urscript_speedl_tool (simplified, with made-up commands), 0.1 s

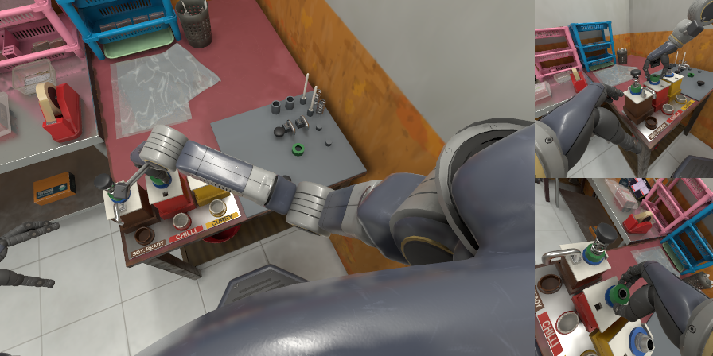R -283 606 302, 1 100 -1, -82 1 58, 35, tips 15 21 124, 25 71 126, 6 71 125, -10 42 56, -22 41 51. L -463 572 95, 55 79 26, 8 26 -96, 96, tips 15 12 123, 21 -106 124, 4 -106 125, -13 -107 122, -28 -104 102. Base. Head -22 64. Camera 763, 0 90 44, 100 0 0

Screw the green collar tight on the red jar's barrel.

right: speedl(in_tool([-0.003, -0.001, 0.005, -0.02, 0.02, 2.02]), a=5)
right: rq_move(201)
right: set_thumb([0.000, 0.000, 0.000])
right: set_index([0.000, 0.000, 0.000])
right: set_middle([0.000, 0.000, 0.000])
right: set_ring([0.000, 0.000, 0.000])
right: set_little([0.000, 0.000, 0.000])
left: speedl(in_tool([0.000, 0.000, 0.000, 0.00, 0.00, 0.00]), a=5)
left: rq_move(0)
left: set_thumb([0.000, 0.000, 0.000])
left: set_index([0.000, 0.000, 0.000])
left: set_middle([0.000, 0.000, 0.000])
left: set_ring([0.000, 0.000, 0.000])
left: set_little([0.000, 0.000, 0.000])
set_base([0.000, 0.000, 0.00])
set_head([0.00, 0.00])
